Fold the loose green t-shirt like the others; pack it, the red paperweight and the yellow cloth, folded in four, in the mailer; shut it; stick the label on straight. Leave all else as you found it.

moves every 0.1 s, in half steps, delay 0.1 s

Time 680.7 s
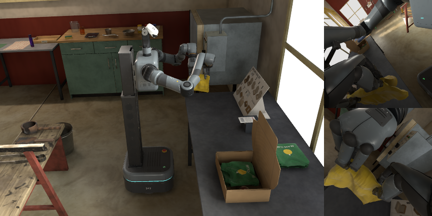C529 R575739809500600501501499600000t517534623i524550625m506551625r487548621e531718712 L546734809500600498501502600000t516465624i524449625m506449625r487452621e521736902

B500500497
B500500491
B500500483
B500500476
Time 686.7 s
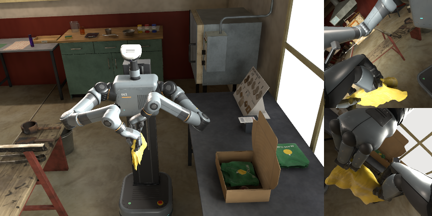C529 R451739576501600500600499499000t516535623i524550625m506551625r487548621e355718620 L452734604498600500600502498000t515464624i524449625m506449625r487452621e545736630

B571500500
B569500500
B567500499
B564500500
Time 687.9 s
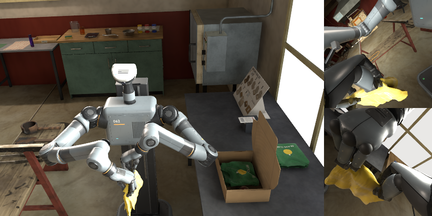C529 R449739495501600500600499499000t516535623i524550625m506551625r487548621e353718538 L450734524498600500600502498000t515464624i524449625m506449625r487452621e543736548

B525500500
B519500500
B514500500
B508500500
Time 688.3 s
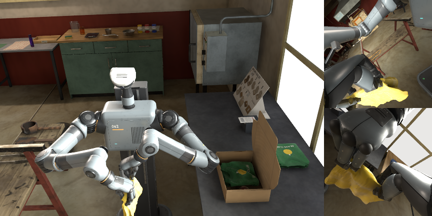C529 R449739486501600500600499499000t516535623i524550625m506551625r487548621e353718531 L450734514498600500600502498000t515464624i524449625m506449625r487452621e543736540

hold
B501500505
B502500512
B504500520
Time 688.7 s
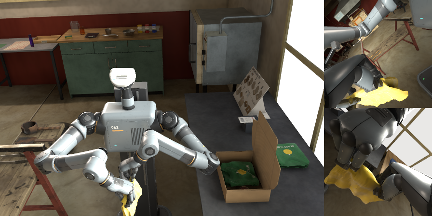C529 R449739484501600500600499499000t516535623i524550625m506551625r487548621e353718528 L450734513498600500600502498000t515464624i524449625m506449625r487452621e543736538

B506500527
R503502497 B508500533
L503500499500498500500 B509500539
B510500545
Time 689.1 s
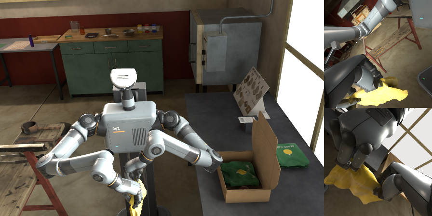C529 R459739482501600500600499507000t516535623i524550625m506551625r487548621e359718519 L457734511498600500600502506000t515464624i524449625m506449625r487452621e548736543

B511500551
R502498501 B512500557
L502500501 B513501562
R502500501 B515501567
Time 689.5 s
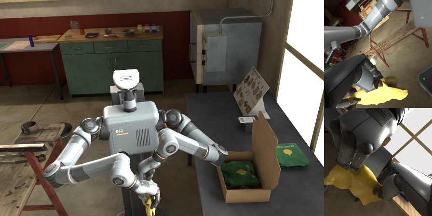C529 R478739481501600500598499521000t516535623i524550625m506551625r487548621e374718503 L472734509498600499598502521000t515464624i524449625m506449625r487452621e557735554

L502500501 B516501571
B516501574
B517501578
B518501581
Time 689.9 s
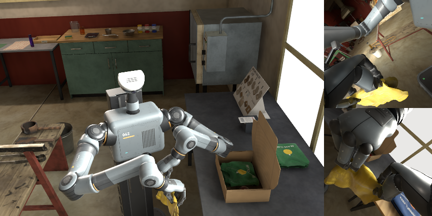C529 R504739484501600501591499541000t516535623i524550625m506551625r487548621e398718484 L493734510498600499591502541000t515464624i524449625m506449625r487452621e567736572

B518501584
R502500501 L502500501 B518502586
B519502587
B519502586
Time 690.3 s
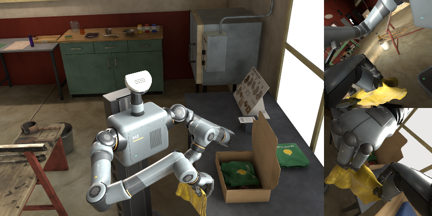C529 R538739497501600501577499564000t516535623i524550625m506551625r487548621e440718466 L520734518499600499577502564000t515464624i524449625m506448625r487452621e574736602

B519502585
B519502586
B519502584
B518502582
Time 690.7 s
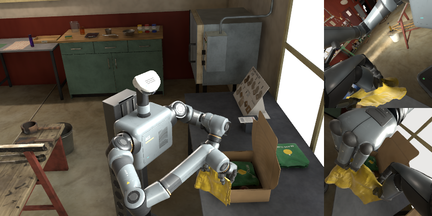C529 R562739513501600501560499580000t516535623i524550625m506551625r487548621e468718462 L539734530499600498560502580000t515464624i524449625m506448625r487452621e574736620

B518502579
B517502577
B516502573
B515501569
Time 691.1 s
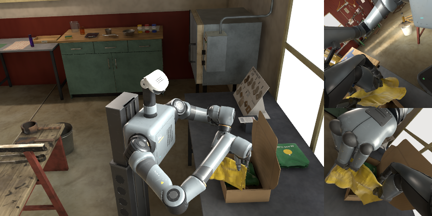C529 R583739536500600501539499592000t515535623i524550625m506551625r487548621e505718464 L556734548499600498539502592000t515464624i524449625m506448625r487452621e568736643

B515501564
B514501561
B513501557
B511501551
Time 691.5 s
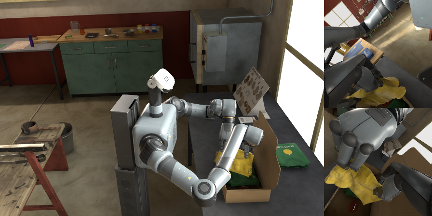C529 R595739559500600501520499598000t515535623i524550625m506551625r487548621e533718472 L567734565500600498520502598000t515464624i524449625m506448625r487452621e560736661

R498498499 B509501545
L496498498 B508501539
B507501533
R499500497 L499500497 B506501526
